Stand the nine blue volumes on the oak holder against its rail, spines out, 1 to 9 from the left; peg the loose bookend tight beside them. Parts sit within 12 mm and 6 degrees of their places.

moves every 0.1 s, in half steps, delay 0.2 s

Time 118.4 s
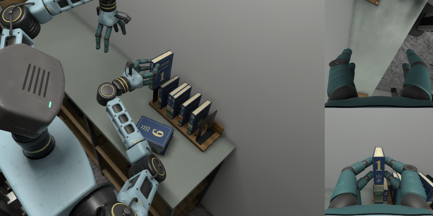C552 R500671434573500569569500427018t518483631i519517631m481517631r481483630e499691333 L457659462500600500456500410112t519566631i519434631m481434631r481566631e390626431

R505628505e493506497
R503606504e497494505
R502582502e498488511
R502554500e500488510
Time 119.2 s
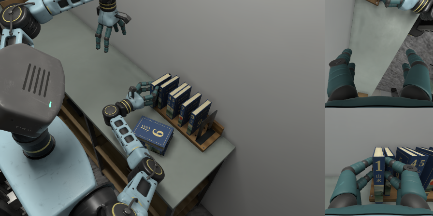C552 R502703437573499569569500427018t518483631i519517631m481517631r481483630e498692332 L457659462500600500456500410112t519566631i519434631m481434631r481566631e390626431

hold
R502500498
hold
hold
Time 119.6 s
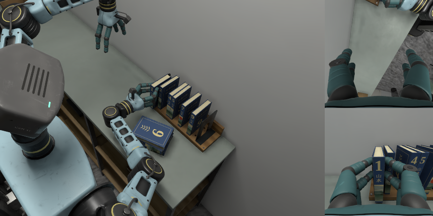C552 R502705436573499569569500427018t518483631i519517631m481517631r481482630e498692332 L457659462500600500456500410112t519566631i519434631m481434631r481566631e390626431

hold
R500500498500500502500t500510497i500483493m500483493r500517494
Rt500504499i500494498m500494498r500506498
R497500496t500499500i500501500m500501500r500499500
R494500491t500497500i500503500m500503500r500497500
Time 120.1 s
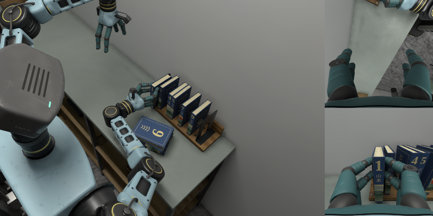C552 R502705437572499569569500428018t518482631i519517631m481517631r481482631e498692332 L457659462500600500456500410112t519566631i519434631m481434631r481566631e390626431

R486502476t500495500i500505500m500505500r500495500
R479502463t500485500i500516500m500516500r500484500 L499494496
R491504451t500487500i500513500m500514500r500488500 L499476496
R508508444t500492500m500509500e537520467 L499454494
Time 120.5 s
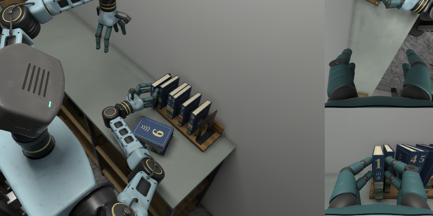C552 R501705435572500569569500428027t518478631i519521631m481521631r481478631e498692331 L457659462500600500456500410112t519566631i519434631m481434631r481566631e390626431

R520508452 L503434493
R525508467500500500500 L506426489
R524504488 L516442473
R525502506 L528466452
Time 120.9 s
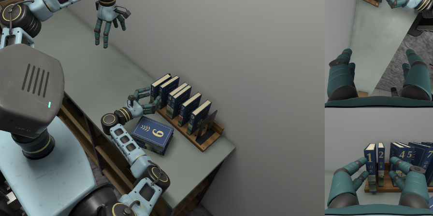C552 R501706428572500569569500428049t518467631i519533631m481532631r481467631e503696326 L457652462500600500456500410112t519566631i519434631m481434631r481566631e392624431

R525498518 L548484425
R528498522 L565494397
R523498518t501500500 L585498370e547476490
R516498511 L600498349e562470485
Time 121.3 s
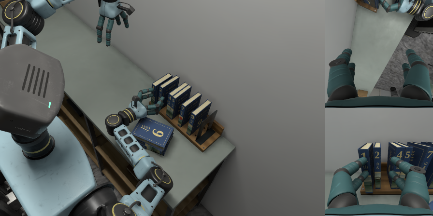C552 R505707429572500569569500428050t518467631i519533631m481532631r481467631e505696325 L462647454500600501456501410112t519566631i519434631m481434631r481566631e395621430

R507498503 L607498333e579464478
R499498494 L610498327e592464470
R493496481 L610500325498498500500e603466462
R488494466 L608502329e609468453
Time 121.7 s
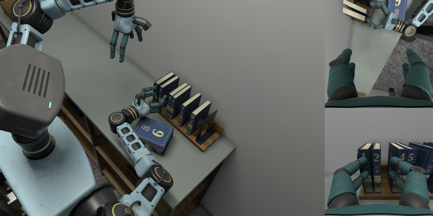C552 R508707431572500569569500428050t519467631i519533631m481532631r481467631e505695326 L478646432500600501456501410112t519566631i519434631m481434631r481566631e404617428

R503484449502498498500 L599502343
R525474435505496495500e562506451 L586506363498498498500
R561460418509494492500e593498427 L568524391
R589448405510492490500e613486405 L551546418
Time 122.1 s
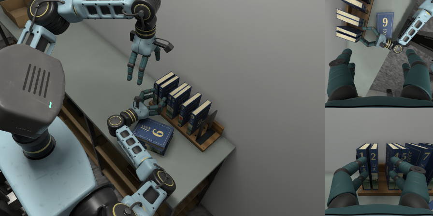C552 R507706426572499570570500428050t519467631i519533631m481532631r481467631e507696324 L494646406499600501457500410112t519566631i519434631m481434631r481566631e420611421

R615438391510492490500e623474379 L532584448
R630430382510492490500e622458361 L515618471500498498500
R637426375510492490500e611442347 L506650487
R638422372510494490500e596428339 L499666494
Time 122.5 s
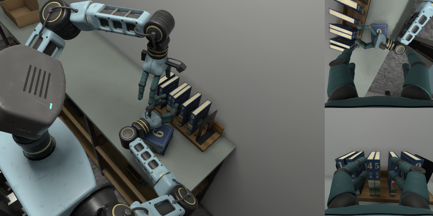C552 R521698411568493573573500432050t519467631i519533631m481532631r481467631e523695310 L502655394499600501458500409112t519566631i519434631m481434631r481566631e430611416

R637424375e575420339 L498672498
R629426380e554416346 L496668499
R612434395e534422366 L496648499
R590446413e518432391 L496618499
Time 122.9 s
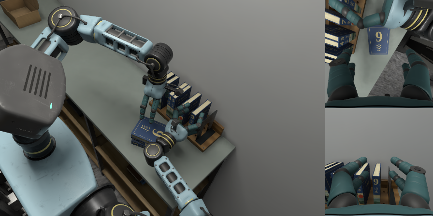C552 R543687392565487575576500434050t519467631i519533631m481533631r481467631e539685286 L503681393500600501458500409112t519566631i519434631m481434631r481566631e432619421

R564460438 L496578499
R541472458 L496546499
R523484478
hold
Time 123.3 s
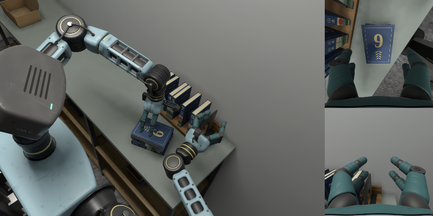C552 R557679379565486575575500434050t519467631i519533631m481533631r481467631e543674267 L503699393500600500458500409112t519566631i519434631m481434631r481566631e434627423

hold
hold
hold
hold
hold
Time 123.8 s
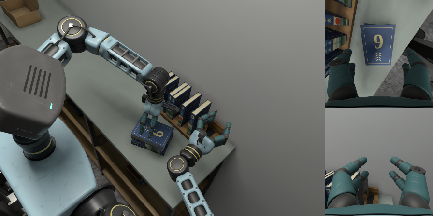C552 R559677377565486574575500434050t519467631i519533631m481533631r481467631e543672263 L503701393500600500458500409112t519566631i519434631m481434631r481566631e434629423

R496498501 L496500501
R496498503 L494500503
hold
hold
R496498501
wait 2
L504508497
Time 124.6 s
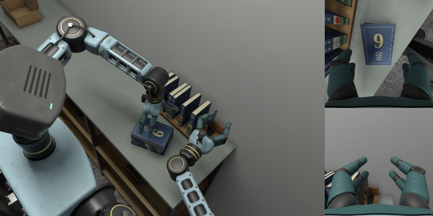C552 R559677377565486574575500434050t519467631i519533631m481533631r481467631e543672264 L503701393500600500458500409112t519566631i519434631m481434631r481566631e434629423

L509518494500498500500
L521536490
L530552485
L534562484
L534564484
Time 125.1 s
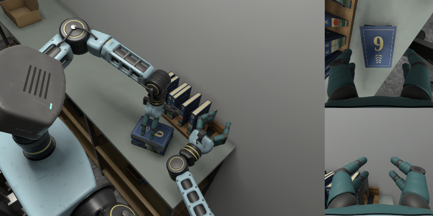C552 R559677377565486574575500434050t519467631i519533631m481533631r481467631e543672264 L505704393500600500459500409112t519566631i519434631m481434631r481566631e436630423

L524558488
L513550492500500498500
L503544495
L500540498
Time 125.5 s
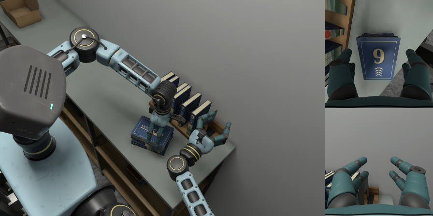C552 R559677377565486574575500434050t519467631i519533631m481533631r481467631e543672264 L510714390499600500459500409112t519566631i519434631m481434631r481566631e442636420

L498534500
L498524500
hold
hold
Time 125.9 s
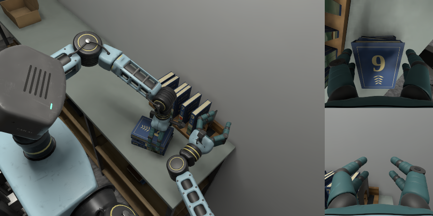C552 R559677377565486574575500434050t519467631i519533631m481533631r481467631e543672264 L511720390500600500459500409112t519566631i519434631m481434631r481566631e444639419

hold
hold
Lt500494501i500506500m500506500r500493501
Lt500487500i500512500m500512499r500487500
Li500512500m500511499
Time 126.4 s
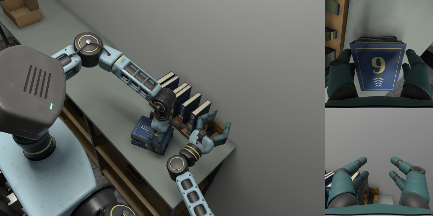C552 R559677377565486574575500434050t519467631i519533631m481533631r481467631e543672264 L511722390500600500459500409112t519566631i519434631m481434631r481566631e444640419

Lt500499501i500503502m500503502r500497502
L498496498t500488504i500524505m500523506r500477505
L498490498t500473504i500545502m500544503r500456501
L498472498t500465502i500555497m500555498r500445496
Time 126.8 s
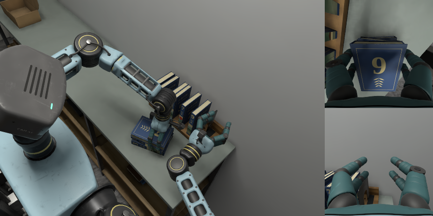C552 R559677377565486574575500434050t519467631i519533631m481533631r481467631e543672264 L511722390500600500459500409104t519559631i519439631m481439631r481559631e444640419

L498448500500498500500t500465501m500555497r500445495e496472499
L497414505500494500500i500555496r500445495e488454500
L494382511500488500500
L492352524500478500500
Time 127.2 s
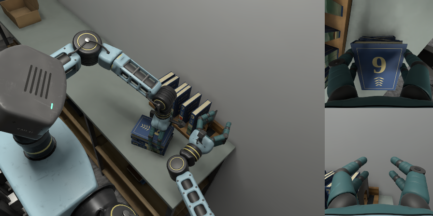C552 R559677377565486574575500434050t519467631i519533631m481533631r481467631e543672264 L511717390500600500460500409099t519557632i519442632m481442633r481557632e444639419

L490332534500466500500
L487322551500450502500
L484324562500434502500
L482340574500418502500e462438494
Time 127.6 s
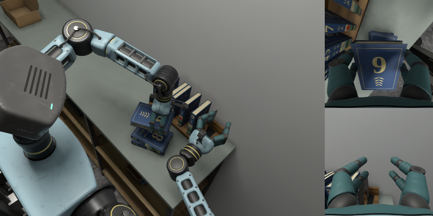C552 R559677377565486574575500434050t519467631i519533631m481533631r481467631e543672264 L510695394501600500472500404099t519557632i519442632m481442633r481557632e439629420

L479364579500404502500e466444492
L478398583500394500500e471458495
L478430585500388500500e475470498
L480460583500386500500e480482501
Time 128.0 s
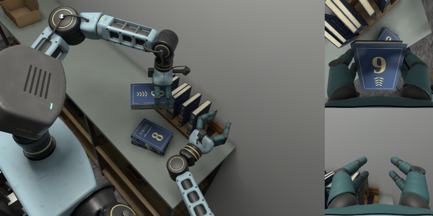C552 R559677377565486574575500434050t519467631i519533631m481533631r481467631e543672264 L508671405500600500516500401099t519557632i519442632m481442633r481557632e433619420

L481480578500384502500e484488501
L482490570500380502500
L484494558500378502500
L487496541502376502500
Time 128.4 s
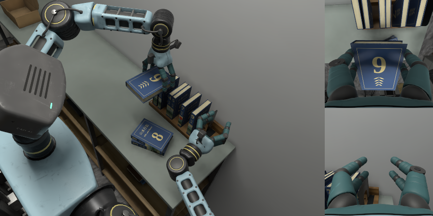C552 R559677377565486574575500434050t519467631i519533631m481533631r481467631e543672264 L505665418500600499571499429099t519557632i519442632m481442633r481557632e428615420

L490496526502376502500
R496498499 L494498513502376500500e502484487
R490500502502498502500 L497498505500376500500
R475498508508496513500 L498498500500378500500
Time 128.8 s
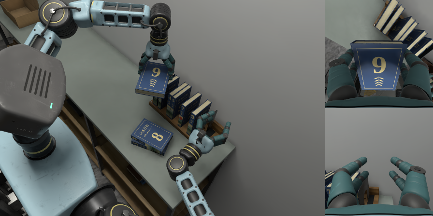C552 R559677377565486574575500434050t519467631i519533631m481533631r481467631e543672264 L503665425500600500599500489099t519557632i519442632m481442633r481557632e427613420

R452498518515494528500 L498496500500380500500
R422498532527488550500 L496496501500390502500
R394496543538484568500e492544560 L496496501500402500500
R373496553549480585500e483558576 L496498499500420500500
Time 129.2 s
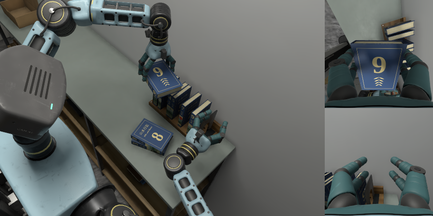C552 R555677379565488575576510436050t519467631i519533631m481533631r481467631e543673265 L504665425500600500585500553099t519557632i519442632m481442633r481557632e427611418

R360496557555478594500e472568586 L498498498500436500500
R356498560558476600500e459578588 L498498498500454500500
R358498557559476603500e447580582 L498496498500470500500
R373498551559476603500e441576567 L496496499500482498500
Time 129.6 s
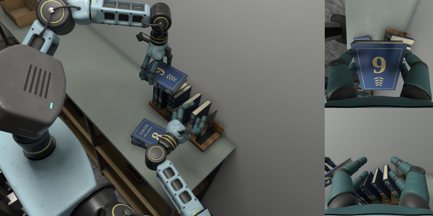C552 R535677387560496580566558453050t519467631i519533631m481533631r481467631e541681276 L503665426499600500554500584099t519557632i519442632m481442633r481557632e427609416

R392496543556476600500e441566547
R422488530550480587500e452552525
R450478519541482570500e468534512
R473462507528488546500e486514511
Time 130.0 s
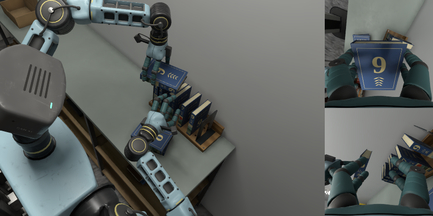C552 R516677396550501586527595484050t519467631i519533631m481533631r481467631e533694287 L503665426500600500545500589099t519557632i519442632m481442633r481557632e427608416

R488450502517492528500
R496446501
R498454502
R504470513
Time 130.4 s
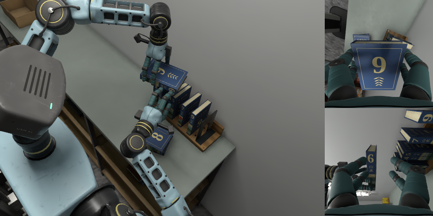C552 R511672398544500590501600499050t519467631i519533631m481533631r481467631e529698290 L503665426500600500545500590099t519557632i519442632m481442633r481557632e427608416

R512484524
R519492537
R522496543
R517498538
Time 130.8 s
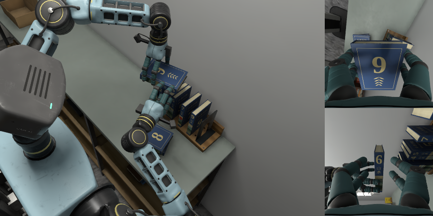C552 R512667400544500590500600500050t519467631i519533631m481533631r481467631e529696293 L503665426500600500545500589099t519557632i519442632m481442633r481557632e427608416

R513498526
hold
hold
hold
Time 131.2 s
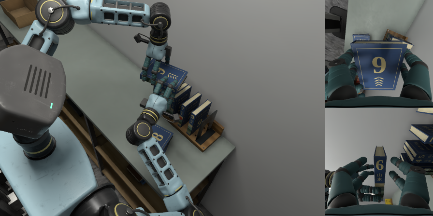C552 R515667406544500590500600500050t519467631i519533631m481533631r481467631e529696297 L503665426500600500545500589099t519557632i519442632m481442633r481557632e427608416

hold
hold
hold
L499498496
R499500496
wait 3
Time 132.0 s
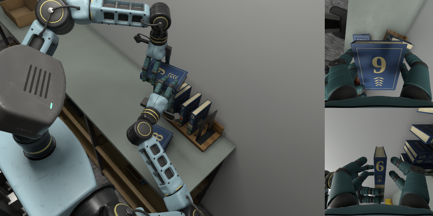C552 R516667407544500590500600500050t519467631i519533631m481533631r481467631e529695297 L503665426500600500545500589099t519557632i519442632m481442633r481557632e427608416

hold
R496500499500502500500t500512500i500488500m500488500r500512500
R495500497
R493502497500502502500t500513500i500488500m500487500r500512500
R493502497502502502500t500506500i500491500m500491500r500509500
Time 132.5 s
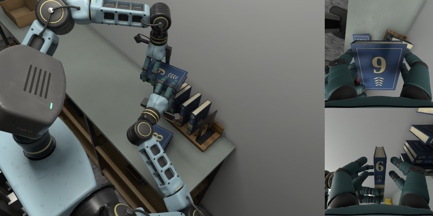C552 R516667407544500590500600500045t519470631i519531631m481531632r481469631e529695297 L503665425500600500545500589099t519557632i519442632m481442633r481557632e427608416

Rt500505498i500493498m500492498r500507498
Rt500510496i500486495m500485494r500514495
Rt500515494i500479491m500478490r500521491
Rt500515494i500479491m500478490r500521491
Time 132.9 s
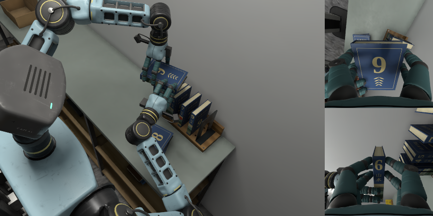C552 R515668406545500589499600501022t519481631i519520631m481519632r481481631e528696297 L503665425500600500545500589099t519557632i519442632m481441633r481557632e427608416

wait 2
L500496498500498500500t500482502i500528503m500528503r500472502
L500490498t500501500i500499500m500501500r500501500
L500472498t500502500i500498500m500498500r500502500
R498498498497502496500e507492503 L496456499t500504500i500497500m500498500r500504500
R500496498490504488500 L486454502m500499501
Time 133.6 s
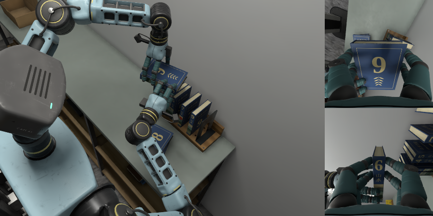C552 R515668407545499589499600501019t519483630i519518630m481517631r481482630e528696298 L503664425499600500545500589103t519559632i519439632m481439632r481559632e427608416

R502490500482506477500 L471466511t500504500i500498500m500499500r500503500
R505488503470508458500 L442480528t500503500i500498500m500498500r500503500
R507484505460510444500e525454538 L415492545t500503499i500498499m500497499r500503499
R509482507449514430500e522452545 L394500557i500498499m500497499r500503499e404510541
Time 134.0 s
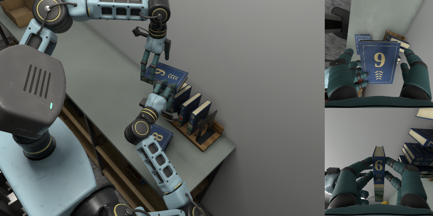C552 R515667407547502588507600495019t519483630i519518630m481518631r481482630e529695299 L501658426500600500544500590110t519563632i519437632m481438632r481562632e426606415

R512480508444516422500e502472546 L386506558
R514480508439516419500e477500545 L405508549t500501500
R516484507439516417500e460522539 L429508535i500499500m500499499
R517490507439518417500e456526536 L458506517
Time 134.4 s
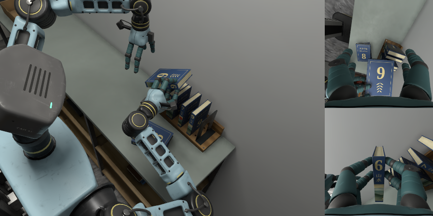C552 R517665408555506583541585467019t519483630i519518630m481518631r481482630e532688305 L486658435500600500544500590112t519565631i519435631m481435632r481565631e412607421

R517494507439518417500e461522531
R515496505442516421500e478502528
R511498504445516426500 L498500498
R509496503455512439500
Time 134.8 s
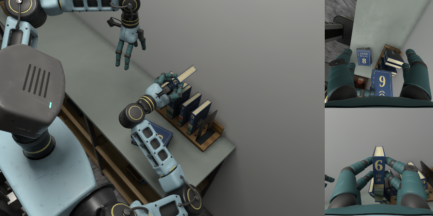C552 R520664410565506575566544439019t519483630i519518630m481518631r481482630e526691311 L479659439500600500544500590112t519566631i519434631m481434631r481566631e404608423

R506498501467510453500e504488511
R504496499480506469500e497500505
hold
Rt500513495e492510499
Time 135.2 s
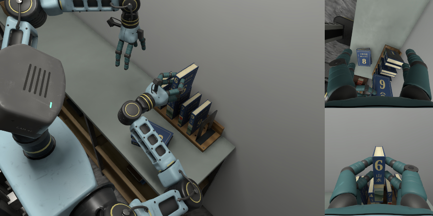C552 R522664410572502570570505428019t519483630i519518630m481518631r481482630e526689314 L479659439500600500544500590112t519566631i519434631m481434631r481566631e404609423

hold
hold
L499498496
hold
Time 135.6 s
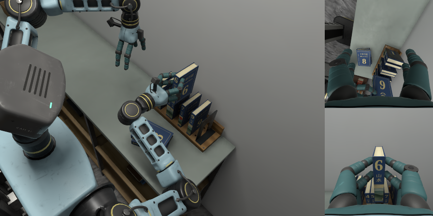C552 R522663411572500569569500428019t519483630i519518630m481518631r481482630e524690315 L479659439500600500544500590112t519566631i519434631m481434631r481566631e404609423

hold
hold
hold
R501498496 L499498496
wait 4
R500510498500500498500 L499498496
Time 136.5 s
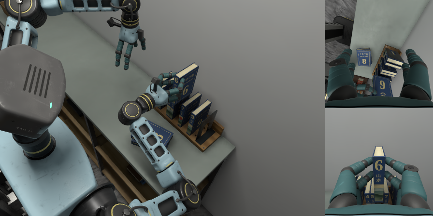C552 R522664410572500569569500428019t519483630i519518630m481518631r481482630e524691314 L479659439500600500544500590112t519566631i519434631m481434631r481566631e404609423

R498526500
R500558502
R503588504
R505616505e489530470
R505632505500500498500e487530470
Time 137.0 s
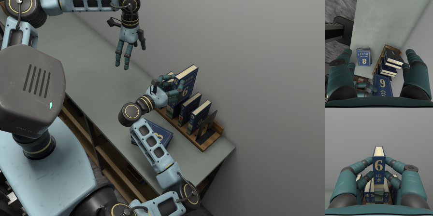C552 R522667411572500569569499428019t519483630i519518630m481518631r481482630e524692313 L479659439500600500544500590112t519566631i519434631m481434631r481566631e404609423

R505636505e486526476
R503628506e481524483
R501608504e482520489
R500582502
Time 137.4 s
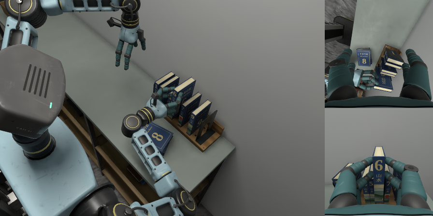C552 R523687412572500569569499428019t519483630i519518630m481518631r481482630e522697309 L479659439500600500544500590112t519566631i519434631m481434631r481566631e404609423

R498558500
R500536498
R500522498
hold
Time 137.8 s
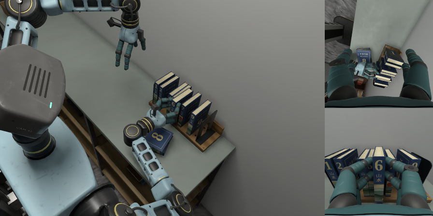C552 R524702413572500569569499428019t519483630i519518630m481518631r481482630e519700307 L479659439500600500544500590112t519566631i519434631m481434631r481566631e404609423

hold
hold
hold
hold
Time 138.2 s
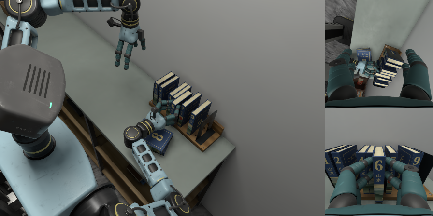C552 R523705413572500569569499428019t519483630i519518630m481518631r481482630e518700307 L479659439500600500544500590112t519566631i519434631m481434631r481566631e404609423

Rt500509497i500484494m500483493r500516494
Rt500503499i500494498m500494498r500505498
Rt500499500i500501500m500501500r500499500
R495500493t500497500i500503500m500503500r500497500
R481500485t500495500i500505500m500505500r500496500
R466502478t500486500i500514500m500515500r500486500 L499496496
R452506490i500512500m500513500r500488500 L499478496
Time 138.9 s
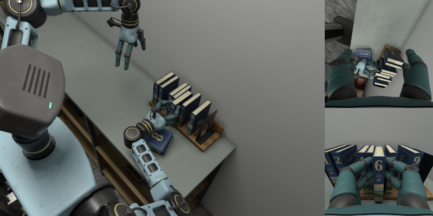C552 R523705413572500569569499428023t519481630i519520631m481520631r481480631e518700307 L479659439500600500544500590112t519566631i519434631m481434631r481566631e404609423

R446510507502500502500m500509500e472506525 L499456496
R457510520r500496500e471502531 L501434494
R472506523 L504426487
R492504522t500500501 L517442467
